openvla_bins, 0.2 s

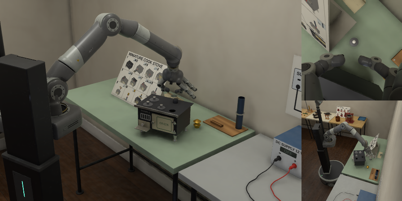R 120 -49 2294, 2 68 74, 98 13 -14, 27, tips 0 -26 158, 30 123 159, 0 24 160, -30 124 157. Base. Camera 1057, 0 -91 -41

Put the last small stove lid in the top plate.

132 153 161 139 102 106 46 128 128 128 128 128 128 128 128 128 128 128 128 128 128 128
